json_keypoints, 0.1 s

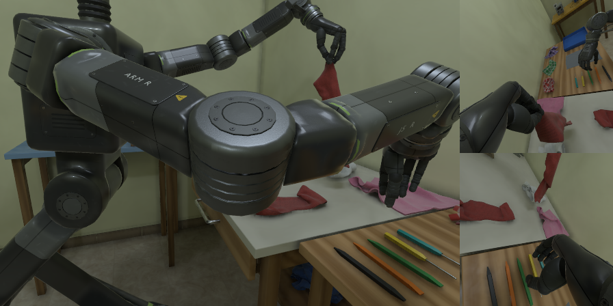R 605 -239 940, 0 0 -100, 53 85 0, 37, tips 15 21 124, 21 73 125, 4 73 125, -12 73 122, -28 75 109. L 646 142 1217, 9 -11 -99, -67 73 -14, 0, tips 13 -42 122, 21 -46 124, 2 -48 126, -13 -47 122, -27 -49 109. Base. Camera 235 -663 1139, 13 96 -26, 99 -12 4
{"right": {"points": [604.7, -239.5, 1059.7, 589.7, -263.5, 939.6, 619.9, -215.2, 939.7], "thumb": [15.3, 20.8, 124.1], "index": [21.0, 72.9, 124.9], "middle": [4.0, 72.6, 124.8], "ring": [-12.3, 72.8, 121.6], "little": [-27.5, 75.1, 109.0]}, "left": {"points": [634.9, 155.0, 1335.5, 639.1, 149.2, 1215.3, 652.5, 134.6, 1218.2], "thumb": [13.3, -42.3, 121.7], "index": [21.1, -45.9, 124.2], "middle": [2.2, -47.6, 125.6], "ring": [-12.5, -46.9, 121.9], "little": [-27.3, -48.8, 109.4]}, "base": [0.0, 0.0, 0.000]}

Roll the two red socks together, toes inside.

{"right": {"points": [606.2, -239.0, 1058.6, 591.1, -263.0, 938.6, 621.3, -214.5, 938.7], "thumb": [15.3, 20.9, 124.1], "index": [21.0, 73.0, 124.9], "middle": [4.4, 71.8, 124.6], "ring": [-12.0, 72.3, 121.2], "little": [-27.3, 75.5, 109.4]}, "left": {"points": [636.5, 154.7, 1333.9, 640.7, 148.7, 1213.7, 654.1, 134.1, 1216.5], "thumb": [19.1, -66.3, 109.3], "index": [19.0, -30.5, 116.3], "middle": [4.8, -38.2, 120.4], "ring": [-12.5, -46.8, 121.9], "little": [-27.2, -48.7, 109.4]}, "base": [-0.7, 0.2, 0.000]}
